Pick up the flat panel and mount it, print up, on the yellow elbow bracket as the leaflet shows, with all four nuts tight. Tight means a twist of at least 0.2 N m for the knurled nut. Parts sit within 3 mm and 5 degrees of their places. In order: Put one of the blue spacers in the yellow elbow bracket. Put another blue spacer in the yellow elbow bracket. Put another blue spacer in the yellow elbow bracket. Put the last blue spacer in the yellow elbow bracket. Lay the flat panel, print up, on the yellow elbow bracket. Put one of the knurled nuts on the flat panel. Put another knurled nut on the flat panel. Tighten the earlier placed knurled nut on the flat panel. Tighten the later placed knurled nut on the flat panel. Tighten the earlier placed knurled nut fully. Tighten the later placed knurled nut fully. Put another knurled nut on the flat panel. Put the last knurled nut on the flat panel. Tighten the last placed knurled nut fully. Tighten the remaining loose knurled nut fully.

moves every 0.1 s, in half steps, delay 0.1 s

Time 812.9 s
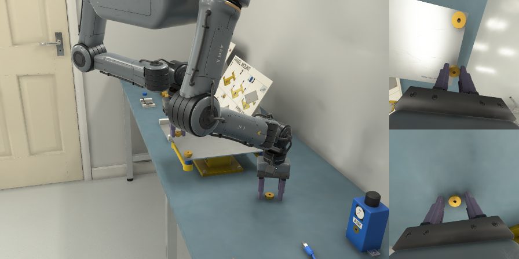C524 R563676520500600500401500510050e502584464 L488645566500600500408500462025e411584590

L488504528502398500500e477496479
L486504526502398500500e476498475
L486502526500398500500e480496473
L488502526500400500500e482498474
L488504526500406500500e486498476
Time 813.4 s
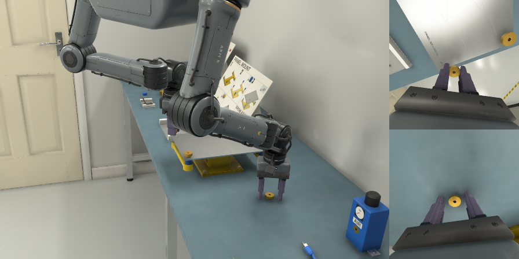C524 R562676520500600500401500510050e502584464 L484646574500600500481500402025e405583583

L489506522500418500500e490500475
L494510513500446500500e495500466
L497514509502474500500e498500460
L498510502502490500500e500498472
L498504500e501500492
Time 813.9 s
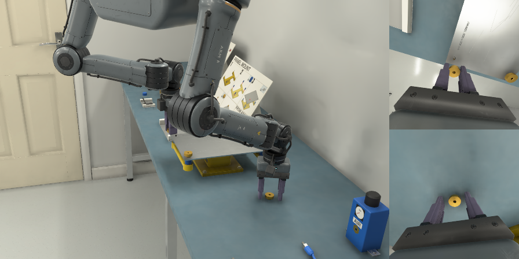C524 R562676520500600500401500510050e502584464 L482648578500600500543500410025e402583573

L500500502500500500500e500500502
L500500500
hold
hold
hold
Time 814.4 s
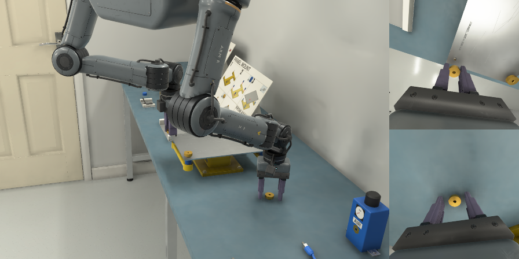C524 R563676520500600500401500510050e502584464 L482649579500600500544500410025e402583571

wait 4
R500500500500500500460
R500500500500500500460
R500500500500500500460
hold
hold
R500500500500500500466
hold
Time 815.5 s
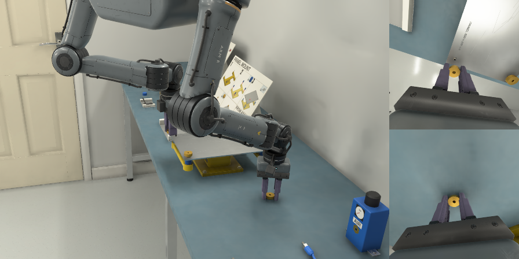C524 R563676520500600500401500510026e502584464 L482649579500600500544500410025e402583571

hold
R500490500
R500470500
R501446504500490500500
R500424510500472502500
R499426520500448502500
